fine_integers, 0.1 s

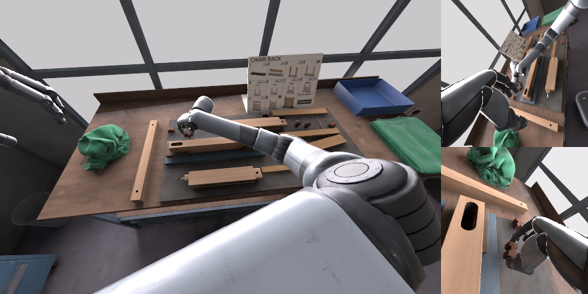R 640 -76 47, 1 0 -100, 78 63 1, 14, tips 15 25 123, 25 68 125, 6 44 65, -13 41 57. L 410 200 442, -1 0 -100, -45 89 1, 56, tips 16 -10 124, 27 -82 125, 6 -83 125, -16 -82 121. Base. Head -24 55. Camera 116 -29 630, 52 -23 -82, -41 -91 0
63979,-7587,4713,13507,28263,86,1399,1516,2539,12305,2541,6783,12477,560,4392,6541,-1340,4130,5746,41026,19982,44178,7212,-30497,-93,5556,1643,-1046,12374,2674,-8191,12493,560,-8312,12503,-1576,-8235,12109,0,0,0,-4177,9598

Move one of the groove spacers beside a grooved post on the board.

63991,-7583,6897,13506,28270,57,33,2016,4339,11805,2444,4999,11940,560,4492,6341,-1327,4151,5694,41016,19977,44184,7213,-30498,-93,5620,1645,-1051,12375,2680,-8204,12494,560,-8320,12503,-1582,-8195,12109,5,-1,-2,-4173,9596
